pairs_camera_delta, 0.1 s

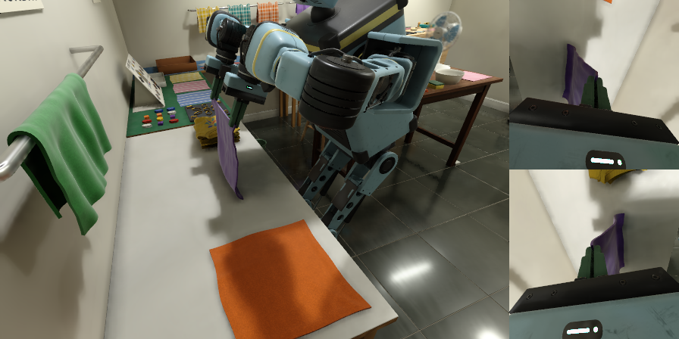R -141 -257 916, -34 85 41, 88 13 46, 2. L -57 -130 724, -34 85 41, -88 -13 -45, 3. Base. Camera 1349, -5 -82 -56

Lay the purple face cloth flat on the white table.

R: position x=-22 y=+16 z=+1 rotation rx=+1.5 ry=+2.2 rz=-3.4 grip=-1 | L: position x=-22 y=+16 z=+2 rotation rx=+1.5 ry=+2.3 rz=-3.6 grip=-3
